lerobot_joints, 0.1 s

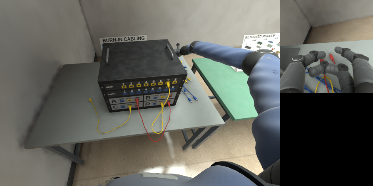R joints 76 42 -96 56 -21 6 -159, 1162 -431 884, 72 30 -63, 8 -93 -35, 0, tips 0 -13 168, 15 35 178, -15 -25 119. Torso joints 751. Base. Head -7 49. Camera 136 -17 1563, 64 -8 -76, -13 -99 0
{"j1.pos": 76.5, "j2.pos": 42.5, "j3.pos": -96.1, "j4.pos": 56.2, "j5.pos": -20.8, "j6.pos": 6.2, "j7.pos": -159.0, "grip.pos": 0, "thumb_x.pos": 0.0, "thumb_y.pos": -12.9, "thumb_z.pos": 168.4, "index_x.pos": 15.2, "index_y.pos": 34.8, "index_z.pos": 177.9, "middle_x.pos": -15.2, "middle_y.pos": -25.1, "middle_z.pos": 118.7, "t1.pos": 751.5, "forward.pos": 0.0, "left.pos": 0.0, "turn_left.pos": 0.0, "pan.pos": -7.2, "tilt.pos": 49.4}

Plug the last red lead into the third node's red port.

{"j1.pos": 76.5, "j2.pos": 41.0, "j3.pos": -99.9, "j4.pos": 54.3, "j5.pos": -18.7, "j6.pos": 6.7, "j7.pos": -157.8, "grip.pos": 0, "thumb_x.pos": 0.0, "thumb_y.pos": -12.8, "thumb_z.pos": 168.6, "index_x.pos": 15.2, "index_y.pos": 34.7, "index_z.pos": 178.0, "middle_x.pos": -15.2, "middle_y.pos": -25.2, "middle_z.pos": 118.7, "t1.pos": 751.9, "forward.pos": 0.0, "left.pos": 0.0, "turn_left.pos": 0.0, "pan.pos": -7.2, "tilt.pos": 49.4}
